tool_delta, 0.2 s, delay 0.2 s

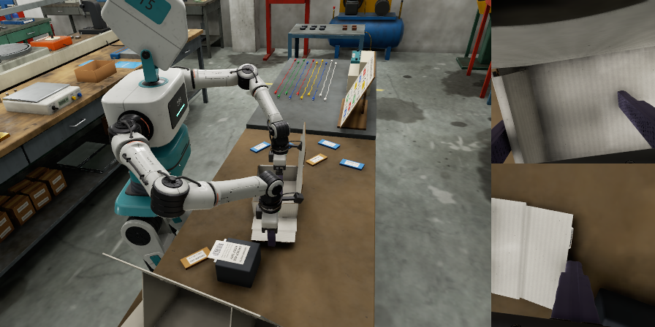R 41 863 855, 1 100 10, -13 10 -99, 0. L 97 887 1196, 0 100 -2, -13 -2 -99, 127. Base. Camera 1700, -3 54 84, 100 5 0

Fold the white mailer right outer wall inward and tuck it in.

R502464476526500500500 L500499510503500500501 B500500500
